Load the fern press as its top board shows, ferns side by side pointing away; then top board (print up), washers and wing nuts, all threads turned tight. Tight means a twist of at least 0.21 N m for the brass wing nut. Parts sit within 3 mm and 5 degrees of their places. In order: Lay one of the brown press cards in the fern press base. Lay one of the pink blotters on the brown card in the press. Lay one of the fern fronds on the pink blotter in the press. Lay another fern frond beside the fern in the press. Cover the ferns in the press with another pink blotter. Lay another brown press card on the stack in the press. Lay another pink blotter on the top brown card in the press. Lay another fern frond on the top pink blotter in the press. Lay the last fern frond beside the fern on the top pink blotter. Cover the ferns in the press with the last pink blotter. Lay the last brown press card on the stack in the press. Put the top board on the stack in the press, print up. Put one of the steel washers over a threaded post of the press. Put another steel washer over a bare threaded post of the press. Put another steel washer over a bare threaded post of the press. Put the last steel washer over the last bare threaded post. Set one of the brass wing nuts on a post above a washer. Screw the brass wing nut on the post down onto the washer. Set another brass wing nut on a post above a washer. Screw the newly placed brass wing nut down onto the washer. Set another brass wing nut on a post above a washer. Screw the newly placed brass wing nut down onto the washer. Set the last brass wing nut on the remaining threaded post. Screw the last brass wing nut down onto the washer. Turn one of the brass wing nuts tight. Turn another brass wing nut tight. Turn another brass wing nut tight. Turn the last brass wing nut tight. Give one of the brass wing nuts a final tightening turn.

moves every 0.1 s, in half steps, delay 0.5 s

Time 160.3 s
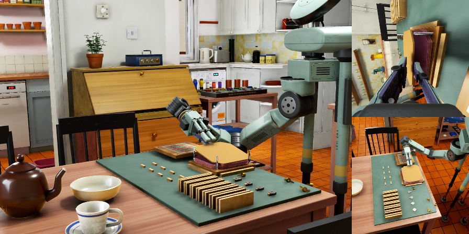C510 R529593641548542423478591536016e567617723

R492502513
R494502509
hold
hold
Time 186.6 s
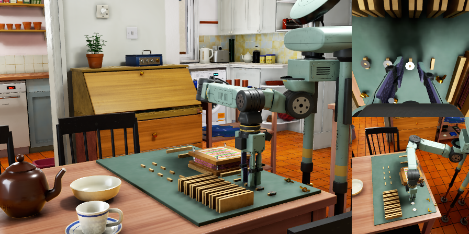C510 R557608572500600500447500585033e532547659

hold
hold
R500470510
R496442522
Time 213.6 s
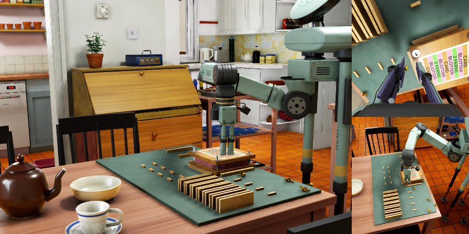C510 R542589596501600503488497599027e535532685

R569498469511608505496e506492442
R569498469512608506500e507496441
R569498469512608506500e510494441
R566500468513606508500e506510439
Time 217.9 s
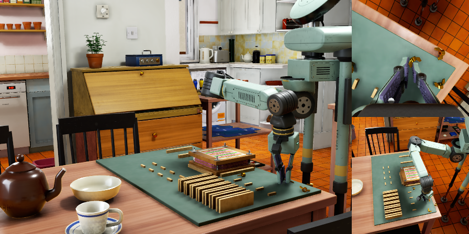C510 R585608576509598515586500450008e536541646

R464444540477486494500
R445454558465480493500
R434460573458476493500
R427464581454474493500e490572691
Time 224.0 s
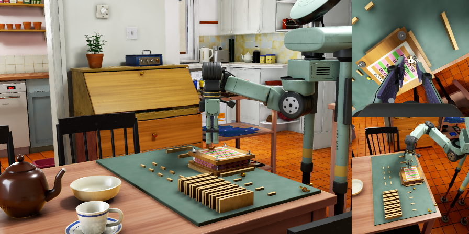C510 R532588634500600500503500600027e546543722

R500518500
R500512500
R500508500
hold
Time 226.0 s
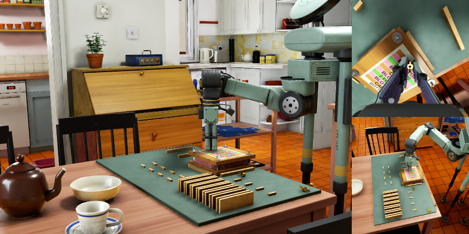C510 R531595635500600500509500600011e546546723

R561490469502402499500e488484472
R566494466502392499500e476508463
R566496466500392500500e481496462
R565498467500392500500e481492459
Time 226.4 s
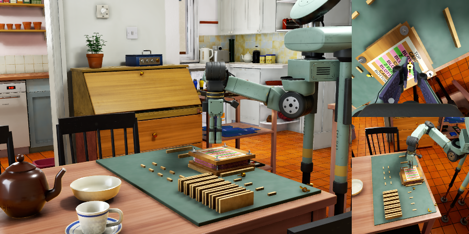C510 R536588632500600500496500600011e545543721

R566496466502390499500e474504450
R564496465500394497500e467526440
R560496467500400497500e469528441
R542498480499434498500
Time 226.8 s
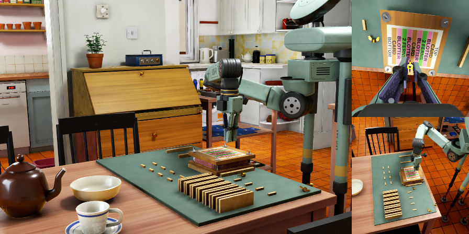C510 R549586626499600500433499574011e542540715

R515500494500474500500
R500500500
hold
hold
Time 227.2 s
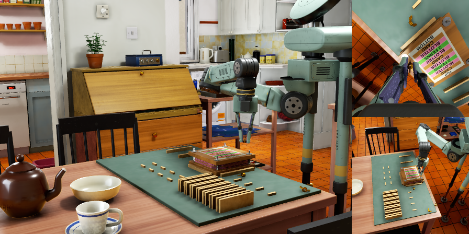C510 R562585619500600500400500507011e537541705

hold
hold
hold
hold
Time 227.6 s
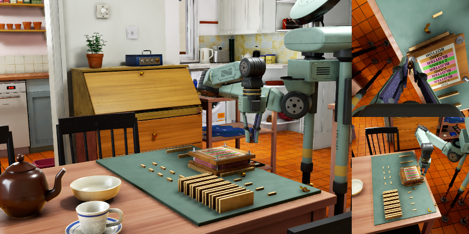C510 R565584617500600500401500487011e535543700

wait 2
R500502500
R498506501
R497510502
R496512501
R496512501
R497510500
R497510502
R496510501
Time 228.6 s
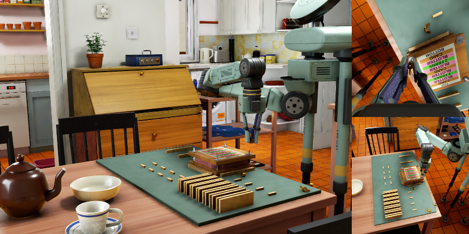C510 R565585617500600500401500487011e535544700

R496512501
R497512500
R500510500
R500510500
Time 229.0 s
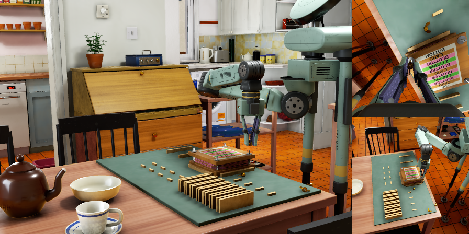C510 R565587617500600500401500487011e535545701

R500510500
R500512500
R500512500
R500512500
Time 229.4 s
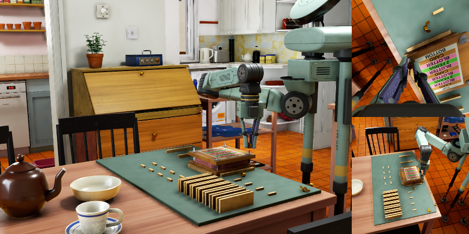C510 R564590618500600500401500487011e535547701

R500508500
R500500500
hold
hold
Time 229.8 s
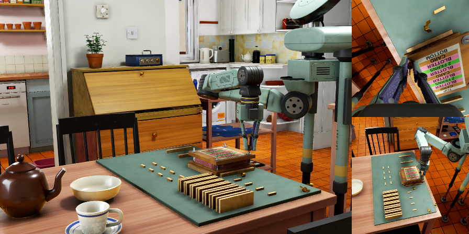C510 R564592618500600500401500487011e535548701

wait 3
R500500500500546500500
R500500500500594500500
R500500500500618500500
R500500500500618500500
R500500500498620501500
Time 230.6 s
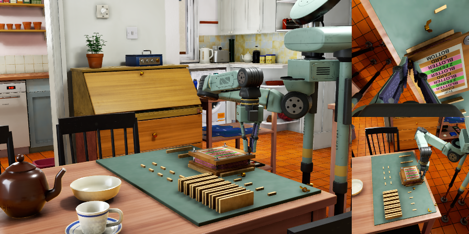C510 R564593618500600500401500487011e535549702

R500500500498620501500e525440512
R500500500500620500500e512470506
R500500500500620500500e508480504
R502500499500620500500e498500501
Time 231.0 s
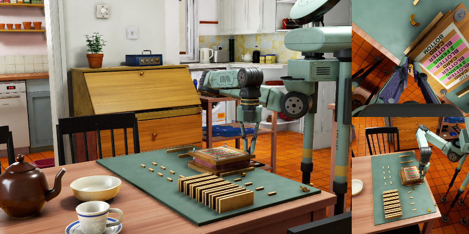C510 R564593618500600500407500537011e536543703

R502500499498618501500e501498502
R502500499498620501500e497506500
R502500499498620501500e497506500
R499500498499620498500e500500500
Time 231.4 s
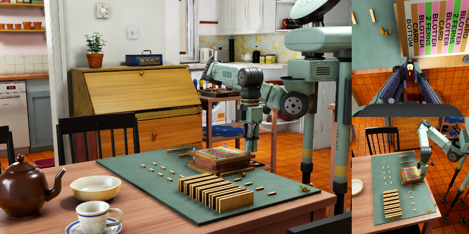C510 R564593618500600500466500594011e540533705

R499500498499620498500e501498502
R499502498498620501500e503494500
R500502500498618501500e499506498
R500502500500620500500e503494500
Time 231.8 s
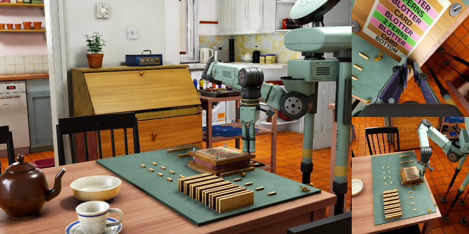C510 R564593618500600500547500588011e540532705

R500502500500620500500e500500500
R500502500500620500500e502496499
R500502500500620500500e497504500
R500502500500618500500e496508501
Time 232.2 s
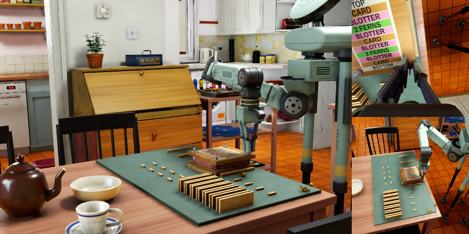C510 R564593618500600500597500524011e540532705

R498502501500620500500e498504501
R498502501499618498500e502500503
R498502501500618500500e504492502
R498502501500618500500e498506501
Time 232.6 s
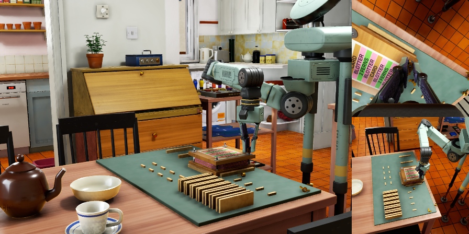C510 R564593617500600500583500444011e540532705

R498502501500620500500e504492502
R501502502500620500500
R501502502500614500500e523450506
R501502502500574500500
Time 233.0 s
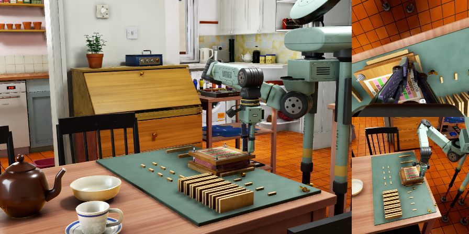C510 R564593617500600500514500401011e540532705

R500502500500530500500
hold
R500502500500500500500
R500502500500500500511
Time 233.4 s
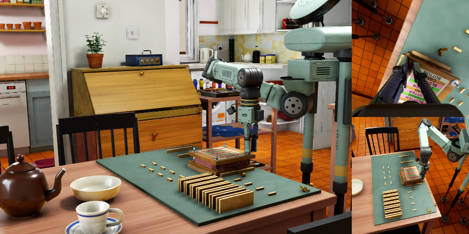C510 R564593617500600500436500423011e542529705

hold
hold
hold
R500498500500492500515
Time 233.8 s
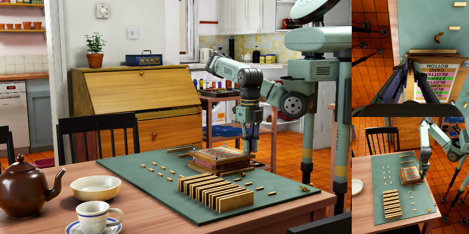C510 R564593617500600500415500448011e544525705

R500500500500452500500
R500500500500408500500e476550497
R502500499500384500500
R502500499500382500500
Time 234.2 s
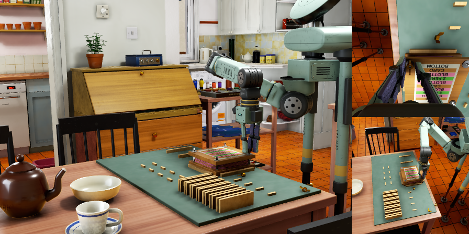C510 R564594617500600500415500448023e544525705

R500500500501382502500
R500500500500378500500e479558488
R500500500500378500500
R500500500500382500500
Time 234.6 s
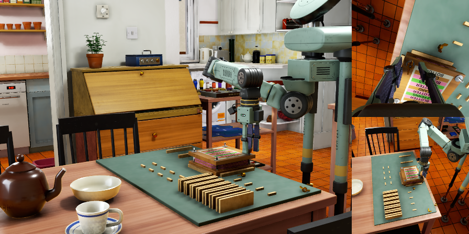C510 R564593618500600500444500417038e542529705

R501500502501380502500e495512493
R501502502501380502500e499502498
R501500502500380500500e502494503
R500500500500380500500e500502500
